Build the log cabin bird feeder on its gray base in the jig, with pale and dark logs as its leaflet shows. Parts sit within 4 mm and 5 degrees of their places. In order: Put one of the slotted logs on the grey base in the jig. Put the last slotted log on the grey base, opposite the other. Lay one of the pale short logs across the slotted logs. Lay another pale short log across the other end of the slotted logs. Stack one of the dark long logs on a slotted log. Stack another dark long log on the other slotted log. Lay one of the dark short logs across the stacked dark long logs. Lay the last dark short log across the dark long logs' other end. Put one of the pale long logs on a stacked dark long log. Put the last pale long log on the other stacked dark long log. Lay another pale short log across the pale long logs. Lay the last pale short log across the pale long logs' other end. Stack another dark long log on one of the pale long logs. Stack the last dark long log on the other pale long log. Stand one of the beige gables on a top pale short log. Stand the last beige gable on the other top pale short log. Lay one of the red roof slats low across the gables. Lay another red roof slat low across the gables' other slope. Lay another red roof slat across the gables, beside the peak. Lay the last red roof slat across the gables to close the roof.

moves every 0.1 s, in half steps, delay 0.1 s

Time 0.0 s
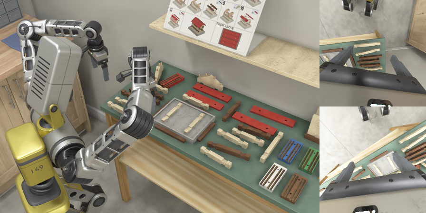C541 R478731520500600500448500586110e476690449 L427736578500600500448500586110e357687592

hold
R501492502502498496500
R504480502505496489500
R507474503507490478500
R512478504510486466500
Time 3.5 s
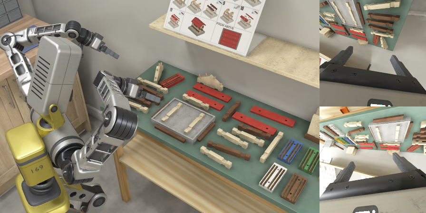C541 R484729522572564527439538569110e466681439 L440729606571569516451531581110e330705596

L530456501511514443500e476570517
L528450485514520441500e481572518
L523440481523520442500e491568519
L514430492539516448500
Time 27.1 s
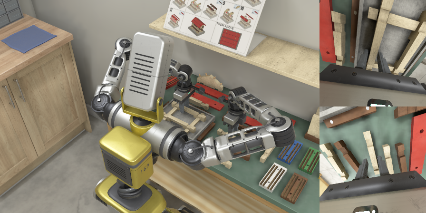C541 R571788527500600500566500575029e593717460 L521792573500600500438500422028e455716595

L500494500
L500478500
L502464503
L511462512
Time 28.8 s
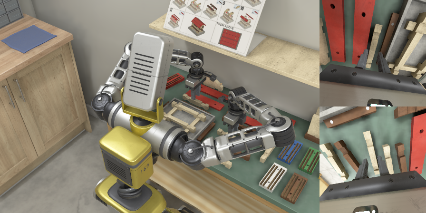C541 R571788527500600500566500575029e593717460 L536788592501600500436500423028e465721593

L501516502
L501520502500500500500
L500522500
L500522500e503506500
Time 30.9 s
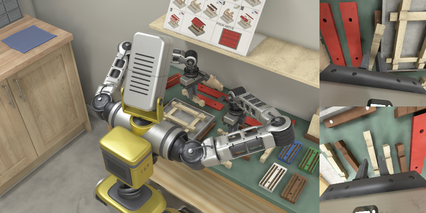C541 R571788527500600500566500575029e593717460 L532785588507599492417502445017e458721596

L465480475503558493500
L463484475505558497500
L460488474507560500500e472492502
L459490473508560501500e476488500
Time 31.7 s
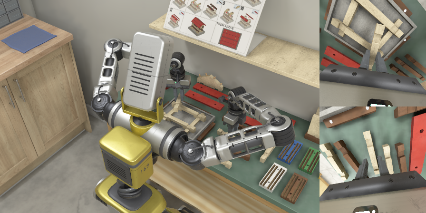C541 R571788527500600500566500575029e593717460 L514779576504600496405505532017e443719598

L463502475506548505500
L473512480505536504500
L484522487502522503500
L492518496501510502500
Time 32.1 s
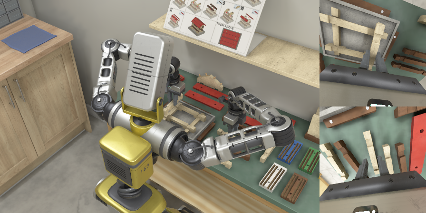C541 R571788527500600500566500575029e593717460 L507780571501600500420501560017e440719598

hold
L500500500500500500500
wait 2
R500506500 L500504500
R500514500 L500510500
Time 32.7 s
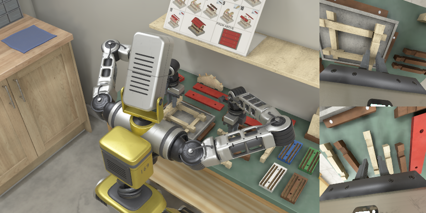C541 R571788527500600500566500575029e593717460 L506782571500600500422500563017e440720599

R500522500 L500514500
R502526499 L500516500
R502528499 L499516498
R500524500 L500516500e500498500
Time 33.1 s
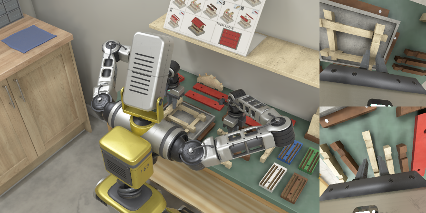C541 R572792527500600500566500575029e594719461 L506785571500600500422500563017e440721599

R500518500 L500512500e502498499
R500512500 L500508500
R500506500
hold
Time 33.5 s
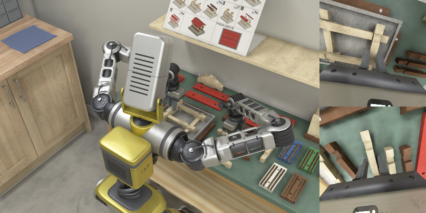C541 R572797527500600500566500575029e594721462 L506787571500600500422500563017e441722599

hold
R500500500500500500471 L500502500498500501511
hold
hold
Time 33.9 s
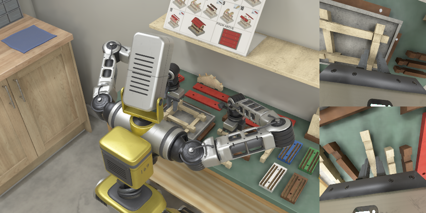C541 R572797527500600500566500575017e594721462 L506788571500600500422500563029e441722599

hold
L500498500
R498486501500502500500 L500486500
R495470503500506500500 L498472501
R487464509501518502500 L493470510500492500500
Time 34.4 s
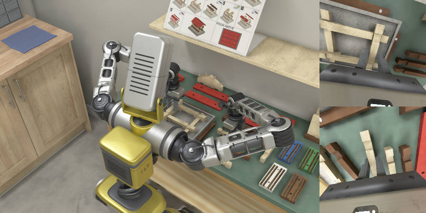C541 R571795527500600500567500574018e594720462 L506786571500600499422500563028e441722599

R477468516501534502500 L488478521500480500500
R466468524502546503500e488472525 L480486534500468500500
R459470529504552502500e484468533 L471492545500458500500
R456474531504556502500 L465498551500450500500
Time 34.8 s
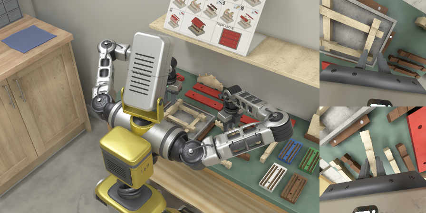C541 R566788531499600501585500553018e593716464 L503781576500600499412500547028e436720599

R453476531502558503500 L465502554500448500500
R450478533501558504500 L465502554500448500500
R447482533500558503500 L464504557500446500500
R446486531498558501500e469468549 L464506557501446502500e460504492
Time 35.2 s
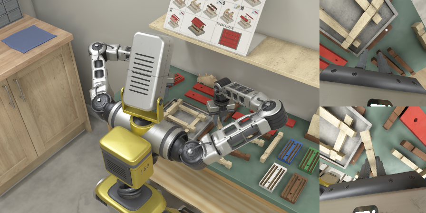C541 R555783538498600503599502512018e589710473 L495781588501600499400501509028e425722598

R443490530498558501500e463466551 L463506555501448502500
R442492529498558501500 L465506554500448500500
R442494529497558500500 L465508554500446500500
R444498528497554500500 L464510557501446502500
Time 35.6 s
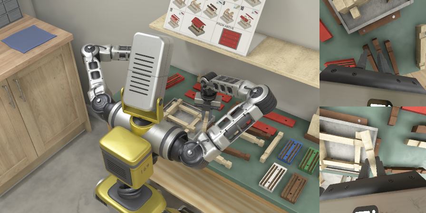C541 R542780545499600502595502468018e581703484 L487783601501600499405500469028e416724597

R449502524497548500500 L464510557501448502500
R461510518497536500500 L467512550501452502500
R474516511498522501500 L469512546503456500500
R489514505500512500500 L477514536503466500500
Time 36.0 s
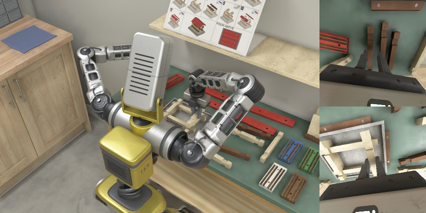C541 R532782550500600500580500440018e572700495 L480785613500600499424500435028e410727596

R498506501500504500500 L486518522500478500500
R500500500 L494514512500490500500
hold
hold
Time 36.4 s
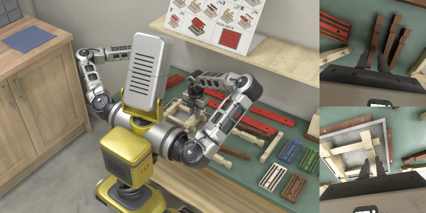C541 R532783550500600500578500438018e571700497 L477788617500600500434500425028e408729595

L502500499500500500500
hold
R499502498 L500502500
R499508498 L500510500
R497512500 L500518500
R498516501 L500524500
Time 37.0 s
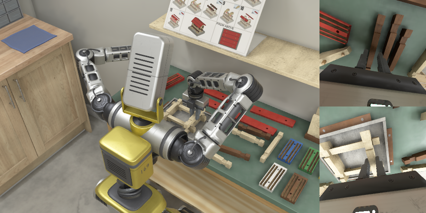C541 R531784550500600500578500438018e571701497 L477790617500600500434500425028e409729595

R500516500 L500526500e504502502
R500516500 L500526500e504502502
R500514500 L500520500e500500500
R500510500 L500516500e500500500
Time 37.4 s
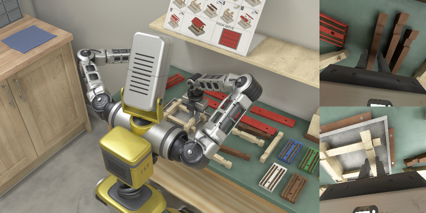C541 R531788550500600500578500438018e571702498 L477795617500600500434500425028e409730596

R500506500 L500508500e504504502
R500504500 L500504500
L500502500
hold
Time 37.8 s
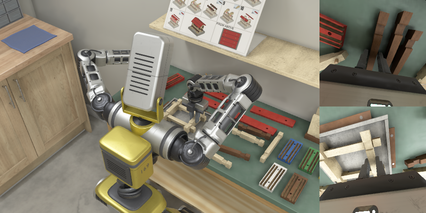C541 R531789550500600500578500438018e571702499 L477797617500600500434500425028e409730596

hold
R500500500500500500511 L500500500500500500472
hold
hold
hold
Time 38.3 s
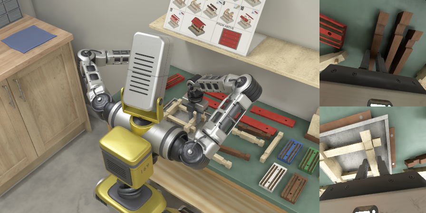C541 R531789550500600500578500438029e571703499 L477797617500600500434500425017e409730596

R500494500 L502492499
R500478500 L503476498
R504466499500504500500 L513462491499500498500
R515468497500510500500 L534454476497498495500
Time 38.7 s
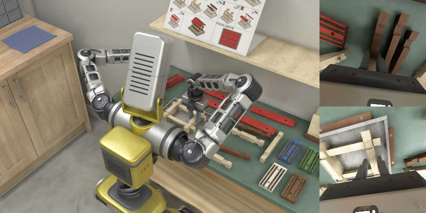C541 R531786550500600500578500437029e571702498 L478794617500600500434500425018e409730596

R533476494500518500500 L554452459494498492500
R552484490501532502500 L567452443493498490500
R567490487501544502500 L575456432491498491500e545472508
R577496485498550501500 L576462427e556468507
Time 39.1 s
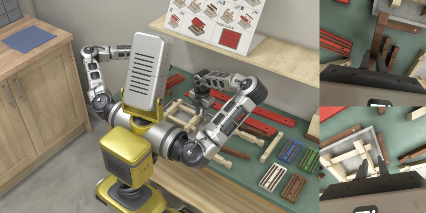C541 R540781548499600501565501424029e574700492 L490783606506600495436501424018e414726597

R582502484498552501500e520498456 L573474424e566470507
R583504483500552500500e520498459 L575484422501498502500e577470502
R583504483499552498500e532518458 L575490422503498505500
R584506484499552498500e543542460 L575494422505498507500
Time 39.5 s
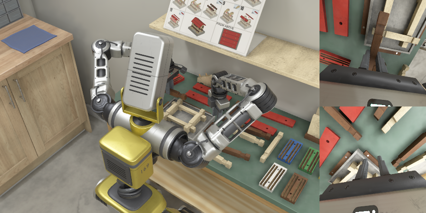C541 R558781544499600501530501405029e579699482 L506778589506600495436500423018e429719598

R584508484499552498500e542546458 L575496425505498507500
R583508483499552498500e532540462 L569498432506498505500
R583510483499550498500e523528467 L557504442505500504500
R583510483500550500500e521530468 L538512461
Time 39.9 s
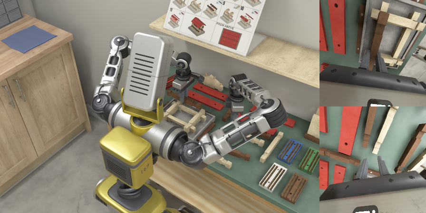C541 R576783541499600500490500400029e588708473 L522778573501600499437500422018e451713595

R580512485499550498500e518528473 L519514479500500500500
R574512487500548497500e512522479 L507508493
R562514488499540498500e513526484 L502502499
R542518490500526500500e512528489
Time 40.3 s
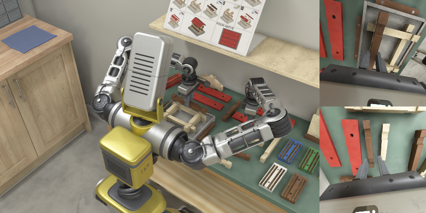C541 R593785537500600500455500411029e592714467 L526780569500600500437500422018e458713592

R524520495500514500500
R509510499
hold
R500500500
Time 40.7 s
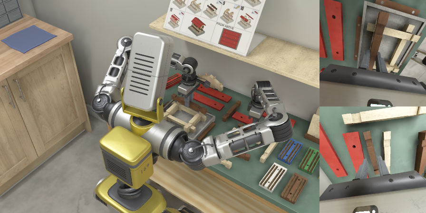C541 R598788536499600500447500415029e593718466 L526780569500600500437500422018e459713592

hold
L500502500
L500506500
L498512501
L498516501
L500516500
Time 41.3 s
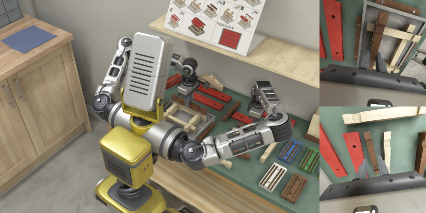C541 R598788536500600500447500415029e593718466 L526781569500600500437500422018e459714593

L500516500
L500514500
L500510500
L500508500
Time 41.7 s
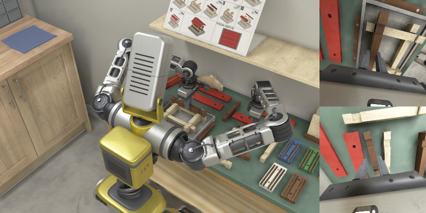C541 R598788536500600500447500415029e593718466 L526785569500600500437500422018e459715593

hold
hold
L500500500500500500511
hold
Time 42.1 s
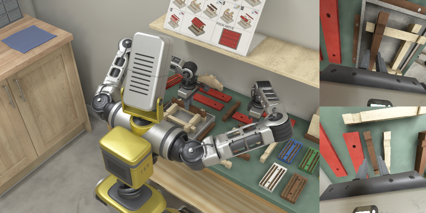C541 R598788536500600500447500415029e593718466 L526786569500600500437500422018e459716593

L500498500
L500484500
L500468500
L489464508
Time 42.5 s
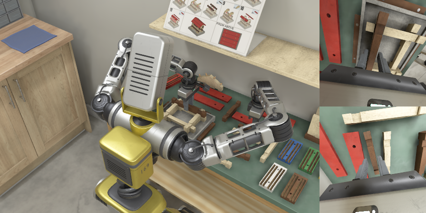C541 R598788536500600500447500415029e593718466 L526784569500600500437500422029e459715593

L474470518
L449478536
L427486549502498499500
L414494558
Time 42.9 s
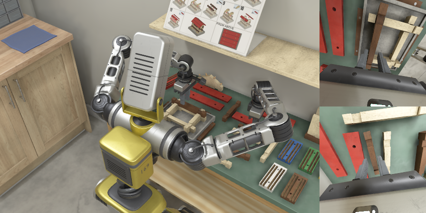C541 R598788536500600500447500415029e593718466 L520778573501600500437500422029e451713595

L409500562500500500500e396514509
L409508562e396518502
L407514563e400528497
L409520562e405532491
